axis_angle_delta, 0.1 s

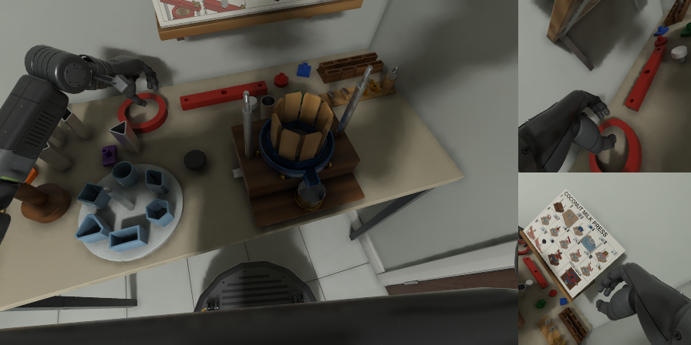R 589 -335 502, 21 15 -97, 79 56 26, 12, tips 14 33 124, 24 60 126, 6 61 125, -10 40 66, -21 39 60. L 610 248 84, 15 -8 -99, -91 39 -17, 38, tips 15 -19 124, 23 -72 125, 6 -72 125, -10 -41 65, -22 -39 59. Base. Head -4 57. Camera 99 -6 560, 47 -4 -88, -8 -100 1

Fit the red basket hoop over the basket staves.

right position: 0.0 0.0 0.0; thumb: 0.0 0.0 0.0; middle: 0.0 0.0 0.0; little: 0.0 0.0 0.0
left position: 1.4 1.4 -0.7; rotation: 0.12 0.34 0.93 10.2; gripper: 3.3; thumb: 0.0 -0.3 0.0; index: 0.0 0.2 0.0; middle: 0.0 0.2 0.0; ring: 0.0 0.0 -0.1; little: 0.0 0.0 0.0
base: 0.0 0.0 0.0
